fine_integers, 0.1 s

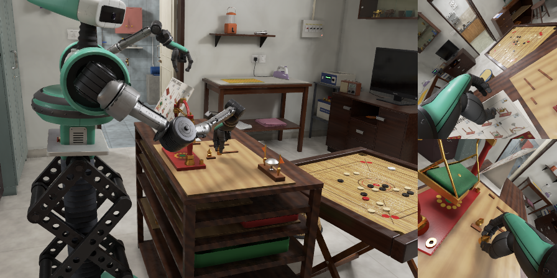R 536 48 64, 0 0 -100, 3 100 0, 10, tips 15 34 124, 24 59 125, 7 59 125, -10 43 56, -22 42 51. L 474 399 356, 8 -1 -100, -100 0 -8, 36, tips 15 -21 124, 24 -73 126, 7 -72 125, -10 -40 66, -21 -39 60. Base. Camera -61 -1365 563, 35 89 -29, 94 -35 3
53626,4824,6364,411,31392,7,969,1518,3445,12388,2379,5918,12525,654,5909,12486,-1005,4312,5581,-2176,4152,5087,47373,39856,35585,-21877,21830,-884,3613,1491,-2132,12422,2401,-7266,12563,656,-7226,12532,-984,-3993,6592,-2141,-3878,5959,0,0,0

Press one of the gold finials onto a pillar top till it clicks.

53557,4862,6427,405,31389,6,0,1672,4452,12083,2266,5330,12331,623,5445,12292,-1018,4341,5564,-2136,4151,5083,47355,39842,35598,-21876,21828,-884,3598,1490,-2080,12422,2398,-7272,12561,641,-7183,12531,-988,-3984,6588,-2062,-3863,5879,11,-18,-2
